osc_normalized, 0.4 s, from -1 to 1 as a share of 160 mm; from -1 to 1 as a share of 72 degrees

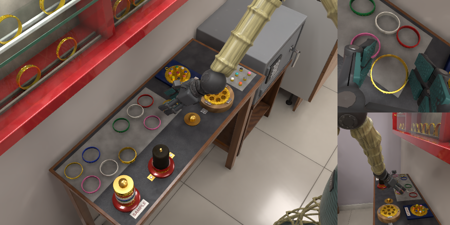R 774 -221 76, 68 4 -73, 6 -100 0, 66. Base. Camera 480 608 1193, 20 -56 -80, -94 -34 0

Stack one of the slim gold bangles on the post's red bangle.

[-0.100, 0.503, 0.226, -0.001, -0.002, 0.048, -0.11, 0.000, 0.000, 0.000]
